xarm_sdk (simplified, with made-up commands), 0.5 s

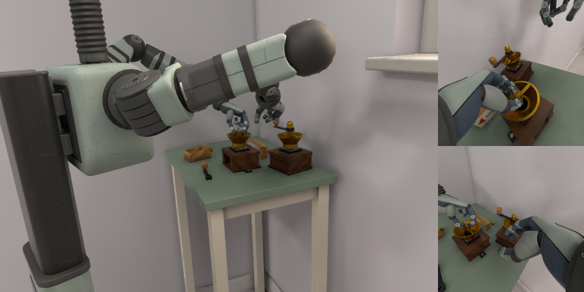R 504 -64 204, 2 64 -76, 100 -4 -1, 25, tips 13 21 104, 20 58 105, 5 58 105, -8 34 55. L 554 109 128, -26 -39 -88, -80 60 -3, 15, tips 13 -25 104, 19 -53 105, 5 -52 106, -8 -36 47. Base. Camera -209 -808 429, 57 77 -28, 79 -61 -7
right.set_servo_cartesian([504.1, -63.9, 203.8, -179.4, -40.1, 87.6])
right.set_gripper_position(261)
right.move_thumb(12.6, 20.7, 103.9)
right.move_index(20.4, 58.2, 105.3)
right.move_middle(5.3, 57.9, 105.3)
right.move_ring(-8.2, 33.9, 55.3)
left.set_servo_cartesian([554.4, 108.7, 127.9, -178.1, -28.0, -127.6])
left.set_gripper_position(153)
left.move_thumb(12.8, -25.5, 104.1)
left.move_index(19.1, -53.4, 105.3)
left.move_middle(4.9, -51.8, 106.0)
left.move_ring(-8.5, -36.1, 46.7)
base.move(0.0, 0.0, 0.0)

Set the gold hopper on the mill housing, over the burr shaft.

right.set_servo_cartesian([504.1, -63.9, 203.9, -179.4, -40.2, 87.6])
right.set_gripper_position(262)
right.move_thumb(12.7, 20.6, 104.0)
right.move_index(20.3, 58.1, 105.3)
right.move_middle(5.2, 57.5, 105.4)
right.move_ring(-8.2, 33.4, 55.1)
left.set_servo_cartesian([553.7, 108.4, 128.2, -178.1, -28.0, -127.6])
left.set_gripper_position(215)
left.move_thumb(12.4, -21.4, 104.3)
left.move_index(19.3, -56.6, 105.3)
left.move_middle(4.9, -55.3, 106.1)
left.move_ring(-8.4, -35.5, 47.1)
base.move(0.0, 0.1, 0.0)
